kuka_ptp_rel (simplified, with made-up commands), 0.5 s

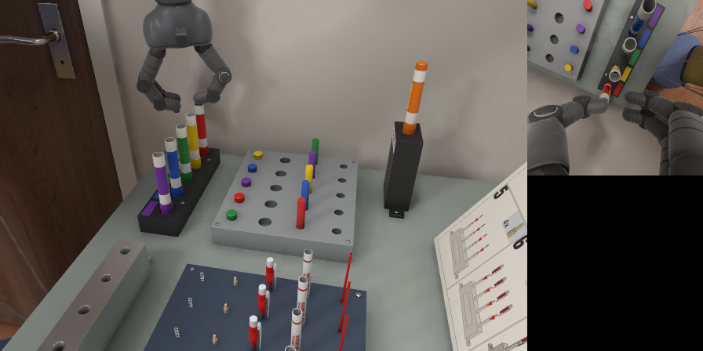R joints 118 7 -107 119 -66 17 16, 554 132 99, 2 0 -100, -100 -9 -2, 22, tips 0 -22 156, 15 23 160, -15 22 160. Torso joints 586. Camera 633 -598 418, 6 83 -55, 100 -8 -1

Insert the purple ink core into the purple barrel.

PTP_REL {A1 1.21, A2 2.21, A3 -0.67, A4 -2.77, A5 -0.94, A6 2.23, A7 -4.98}
GRIP(19.0)
SET_thumb({thumb_x 0.0, thumb_y 1.5, thumb_z -0.5})
SET_index({index_x 0.0, index_y -0.4, index_z 0.5})
SET_middle({middle_x 0.0, middle_y -0.6, middle_z 0.5})
